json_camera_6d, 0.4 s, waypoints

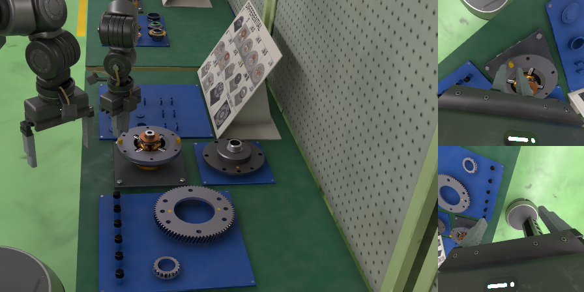R -313 8 1165, -9 83 55, -75 31 -59, 110. L -267 -44 1608, -9 83 55, 58 -40 71, 22. Base. Camera 987, 9 -83 -55
{"right": {"position": [-0.313, 0.008, 1.165], "rotation": [0.661, 0.461, -0.592, -0.746, 0.312, -0.589], "gripper": 0.110}, "left": {"position": [-0.267, -0.044, 1.608], "rotation": [-0.810, -0.379, 0.447, 0.580, -0.404, 0.707], "gripper": 0.022}, "base": [0.000, 0.000, 0.000]}

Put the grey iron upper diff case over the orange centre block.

{"right": {"position": [-0.313, 0.008, 1.166], "rotation": [0.661, 0.461, -0.592, -0.746, 0.312, -0.589], "gripper": 0.110}, "left": {"position": [-0.265, -0.066, 1.593], "rotation": [-0.811, -0.379, 0.446, 0.579, -0.404, 0.708], "gripper": 0.022}, "base": [0.000, 0.000, 0.000]}
